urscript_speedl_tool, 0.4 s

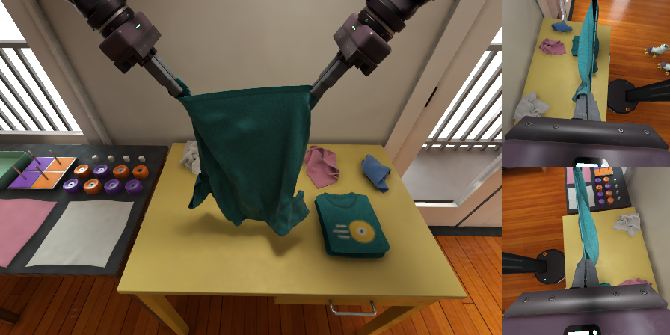R 126 218 424, -53 85 3, 5 0 100, 2. L -145 217 429, 53 85 1, 2 0 -100, 2. Base. Head 0 45. Camera 1532, 0 71 70, 100 0 0

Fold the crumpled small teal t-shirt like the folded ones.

speedl(in_tool([0.000, 0.000, 0.000, 0.00, 0.00, 0.00]), a=5) # right
rq_move(250) # right
speedl(in_tool([0.000, 0.000, 0.000, 0.00, 0.00, 0.00]), a=5) # left
rq_move(255) # left
set_base([0.000, 0.000, 0.000])
set_head([0.00, 0.00])
